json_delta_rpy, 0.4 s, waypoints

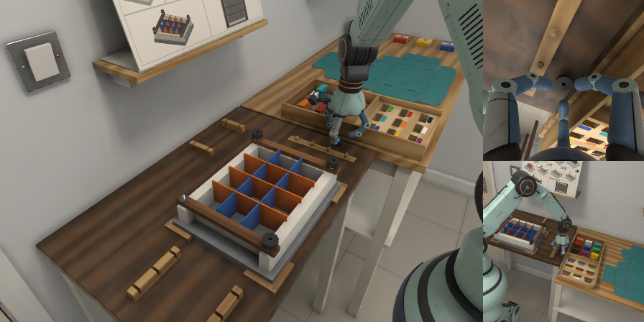R 339 -364 28, 0 -1 -100, -1 -100 1, 38, tips 0 -27 133, 23 14 132, -24 14 132. Base. Camera 115 436 554, 46 -65 -61, -82 -57 -2

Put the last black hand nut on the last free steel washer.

{"arm": {"position": {"x": -0.2, "y": 0.0, "z": -19.4}, "rotation": {"roll": 0.0, "pitch": -0.1, "yaw": -0.1}, "thumb": {"thumb_x": 0.0, "thumb_y": 0.1, "thumb_z": 0.0}, "index": {"index_x": 0.7, "index_y": 0.7, "index_z": 0.0}, "middle": {"middle_x": -0.2, "middle_y": -0.2, "middle_z": 0.1}}, "base": {"forward": -0.6, "left": -0.3, "turn_left": 0.0}}
